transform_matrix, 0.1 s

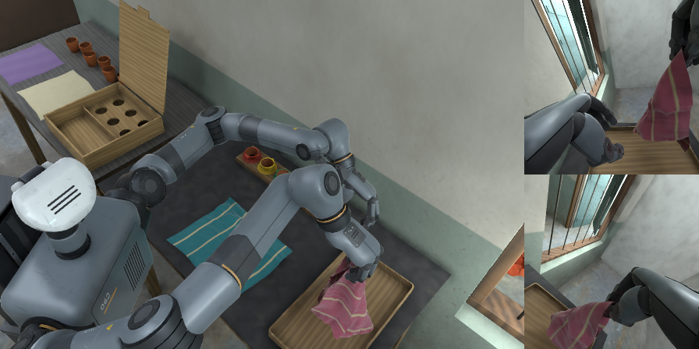R 608 98 1177, 2 4 -100, 89 -46 -1, 0, tips 17 42 124, 24 53 126, 6 48 124, -13 47 121. L 602 273 1092, -8 -44 -90, -99 17 0, 34, tips 17 -22 123, 26 -72 124, 6 -72 125, -15 -73 121. Base. Camera 511 -396 1945, -13 67 -73, 98 20 0
right matrix: 0.462 0.887 0.016 0.608 0.886 -0.463 0.042 0.098 0.045 -0.006 -0.999 1.177; gripper: 0.000; thumb: 0.017 0.042 0.124; index: 0.024 0.053 0.126; middle: 0.006 0.048 0.124; ring: -0.013 0.047 0.121
left matrix: -0.151 -0.985 -0.078 0.602 -0.883 0.170 -0.438 0.273 0.445 0.003 -0.896 1.092; gripper: 0.034; thumb: 0.017 -0.022 0.123; index: 0.026 -0.072 0.124; middle: 0.006 -0.072 0.125; ring: -0.015 -0.073 0.121
base: 0.000 0.000 0.000

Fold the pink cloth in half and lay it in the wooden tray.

right matrix: 0.565 0.825 0.020 0.618 0.824 -0.565 0.041 0.089 0.045 -0.006 -0.999 1.174; thumb: 0.020 0.064 0.114; index: 0.023 0.036 0.118; middle: 0.006 0.041 0.121; ring: -0.013 0.048 0.121
left matrix: -0.011 -1.000 -0.009 0.603 -0.867 0.014 -0.498 0.247 0.498 0.003 -0.867 1.070; thumb: 0.017 -0.021 0.123; middle: 0.006 -0.071 0.125
